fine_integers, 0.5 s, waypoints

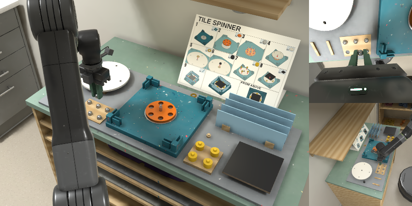R 497 339 100, -1 0 -100, 1 -100 0, 17. Base. Camera -212 -373 888, 64 41 -65, 53 -85 -1
49707,33924,10024,-31410,-159,177,1666,0,0,0

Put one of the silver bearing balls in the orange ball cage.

57134,20476,9895,-31443,-160,130,0,0,2,1
